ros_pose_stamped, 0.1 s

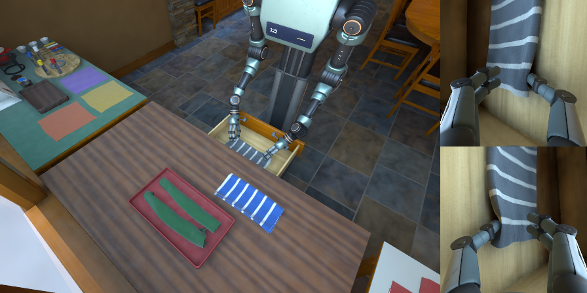R 349 -94 682, 53 46 -71, 80 0 60, 44, tips 0 -31 146, 12 30 147, -12 30 147. L 347 130 683, 55 -38 -74, -80 0 -60, 44, tips 0 31 146, 12 -30 147, -12 -30 147. Base. Camera 1107 376 1724, -49 -38 -78, -61 79 0
right_pose: {position: {x: 0.3490, y: -0.0942, z: 0.6818}, orientation: {x: 0.601, y: 0.703, z: 0.375, w: 0.057}}
right_gripper: {position: 0.0439}
right_thumb: {thumb_x: 0.0000, thumb_y: -0.0311, thumb_z: 0.1456}
right_index: {index_x: 0.0115, index_y: 0.0298, index_z: 0.1467}
right_middle: {middle_x: -0.0115, middle_y: 0.0299, middle_z: 0.1466}
left_pose: {position: {x: 0.3466, y: 0.1302, z: 0.6833}, orientation: {x: -0.614, y: 0.703, z: -0.349, w: 0.088}}
left_gripper: {position: 0.0437}
left_thumb: {thumb_x: 0.0000, thumb_y: 0.0310, thumb_z: 0.1456}
left_index: {index_x: 0.0115, index_y: -0.0297, index_z: 0.1468}
left_middle: {middle_x: -0.0115, middle_y: -0.0298, middle_z: 0.1467}
base: {forward: 0.0000, left: 0.0000, turn_left: 0.000}

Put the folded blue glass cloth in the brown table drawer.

right_pose: {position: {x: 0.3410, y: -0.0942, z: 0.6851}, orientation: {x: 0.607, y: 0.704, z: 0.366, w: 0.046}}
right_gripper: {position: 0.0450}
right_thumb: {thumb_x: 0.0000, thumb_y: -0.0313, thumb_z: 0.1456}
right_index: {index_x: 0.0115, index_y: 0.0302, index_z: 0.1467}
right_middle: {middle_x: -0.0115, middle_y: 0.0303, middle_z: 0.1466}
left_pose: {position: {x: 0.3389, y: 0.1297, z: 0.6865}, orientation: {x: -0.619, y: 0.704, z: -0.339, w: 0.077}}
left_gripper: {position: 0.0447}
left_thumb: {thumb_x: 0.0000, thumb_y: 0.0313, thumb_z: 0.1455}
left_index: {index_x: 0.0115, index_y: -0.0300, index_z: 0.1468}
left_middle: {middle_x: -0.0115, middle_y: -0.0301, middle_z: 0.1467}
base: {forward: 0.0000, left: -0.0002, turn_left: 0.000}
